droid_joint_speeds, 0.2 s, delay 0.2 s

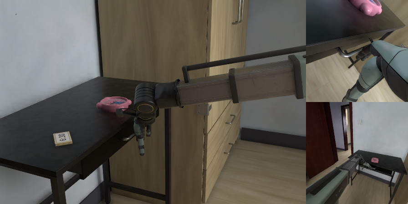R joints -56 78 135 125 -37 -69 82, 525 520 13, 0 1 -100, 96 -27 0, 96, tips 15 -13 123, 24 99 126, 6 106 126, -10 40 66. Torso joints 496. Camera -449 830 521, 89 -33 -33, -35 -94 -2

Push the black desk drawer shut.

[-0.01, 0.00, -0.021, -0.021, 0.00, -0.01, 0.01, 0.00, 0.000, 0.000, 0.000, 0.000, -0.010, 0.001, 0.000, 0.000, 0.000, 0.000, 0.000, 0.000, 0.000]
